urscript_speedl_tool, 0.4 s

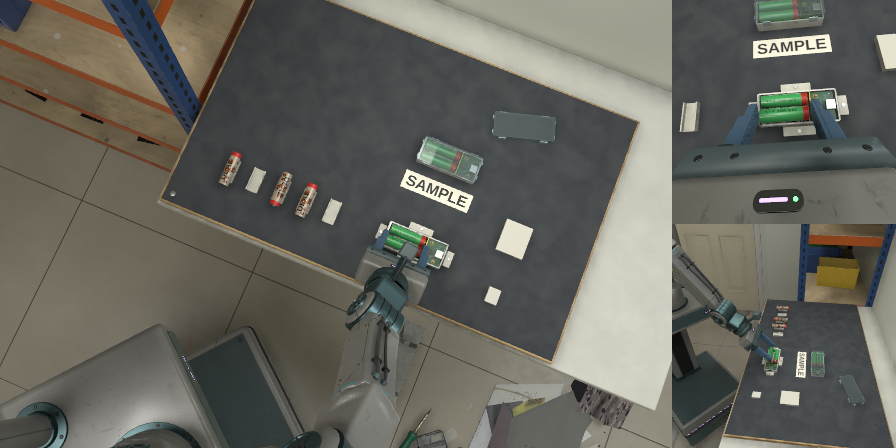R 119 1294 205, 27 73 63, 92 -1 -39, 64. Camera 1347, 0 98 18, 100 0 0

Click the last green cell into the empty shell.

speedl(in_tool([-0.022, 0.000, 0.023, -0.01, 0.00, 0.01]), a=5)
rq_move(132)
